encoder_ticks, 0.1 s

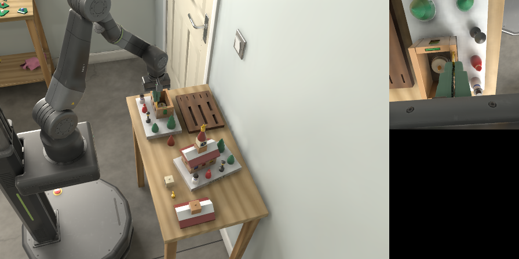R joints -29 36 101 0 43 119, 461 145 129, 0 0 -100, -100 0 0, 2. Torso joints 471. Base. Camera 210 -938 1273, 24 59 -77, 95 -30 7
1721,2456,3196,2046,2542,3397,2,471,0,0,2048

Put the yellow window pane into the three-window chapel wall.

1721,2477,3202,2046,2516,3397,3,471,0,0,2048
